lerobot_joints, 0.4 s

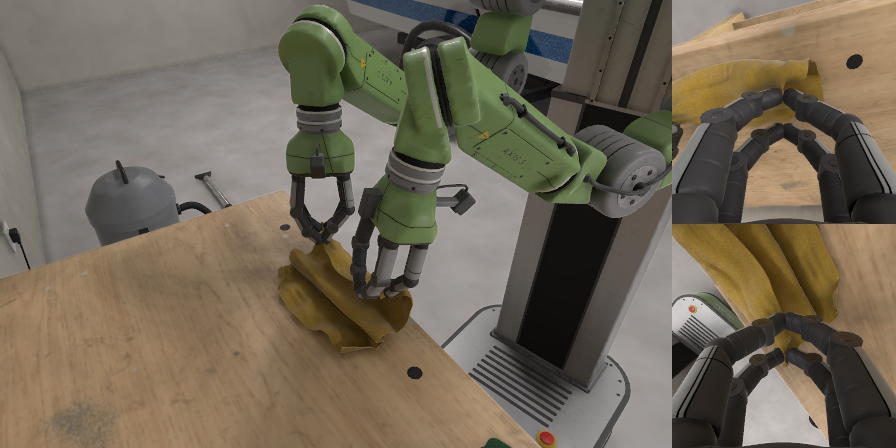R joints 1 4 73 49 112 165 151, 566 -177 955, 12 11 -99, 72 -69 1, 0, tips 19 -3 146, 18 6 148, -18 9 147, -18 -6 147. L joints -23 28 41 57 122 149 26, 606 -38 960, 19 -13 -97, 46 88 -3, 0, tips 19 6 148, 18 -9 148, -18 -5 148, -18 5 148. Torso joints 642. Camera 943 247 1364, -56 -59 -58, -71 70 -3
{"right_j1.pos": 0.8, "right_j2.pos": 3.8, "right_j3.pos": 72.8, "right_j4.pos": 48.9, "right_j5.pos": 112.1, "right_j6.pos": 165.0, "right_j7.pos": 151.3, "right_grip.pos": 0, "right_thumb_x.pos": 18.8, "right_thumb_y.pos": -3.2, "right_thumb_z.pos": 146.3, "right_index_x.pos": 18.4, "right_index_y.pos": 5.7, "right_index_z.pos": 147.7, "right_middle_x.pos": -18.4, "right_middle_y.pos": 9.0, "right_middle_z.pos": 147.2, "right_ring_x.pos": -18.4, "right_ring_y.pos": -6.3, "right_ring_z.pos": 147.1, "left_j1.pos": -23.0, "left_j2.pos": 27.8, "left_j3.pos": 41.4, "left_j4.pos": 57.2, "left_j5.pos": 122.3, "left_j6.pos": 148.7, "left_j7.pos": 26.3, "left_grip.pos": 0, "left_thumb_x.pos": 18.6, "left_thumb_y.pos": 5.6, "left_thumb_z.pos": 147.9, "left_index_x.pos": 18.4, "left_index_y.pos": -8.6, "left_index_z.pos": 147.6, "left_middle_x.pos": -18.4, "left_middle_y.pos": -4.7, "left_middle_z.pos": 147.8, "left_ring_x.pos": -18.4, "left_ring_y.pos": 4.8, "left_ring_z.pos": 148.1, "t1.pos": 642.5}

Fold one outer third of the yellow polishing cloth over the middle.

{"right_j1.pos": -0.4, "right_j2.pos": -11.0, "right_j3.pos": 77.2, "right_j4.pos": 57.8, "right_j5.pos": 115.4, "right_j6.pos": 161.7, "right_j7.pos": 155.9, "right_grip.pos": 0, "right_thumb_x.pos": 18.7, "right_thumb_y.pos": 26.4, "right_thumb_z.pos": 126.4, "right_index_x.pos": 18.4, "right_index_y.pos": -38.4, "right_index_z.pos": 112.7, "right_middle_x.pos": -18.4, "right_middle_y.pos": -34.0, "right_middle_z.pos": 115.3, "right_ring_x.pos": -18.4, "right_ring_y.pos": 35.6, "right_ring_z.pos": 114.2, "left_j1.pos": -23.6, "left_j2.pos": 15.3, "left_j3.pos": 47.8, "left_j4.pos": 62.1, "left_j5.pos": 117.6, "left_j6.pos": 155.1, "left_j7.pos": 21.6, "left_grip.pos": 0, "left_thumb_x.pos": 18.7, "left_thumb_y.pos": -25.7, "left_thumb_z.pos": 126.8, "left_index_x.pos": 18.4, "left_index_y.pos": 33.4, "left_index_z.pos": 117.5, "left_middle_x.pos": -18.4, "left_middle_y.pos": 36.8, "left_middle_z.pos": 115.7, "left_ring_x.pos": -18.4, "left_ring_y.pos": -38.0, "left_ring_z.pos": 115.0, "t1.pos": 646.4}
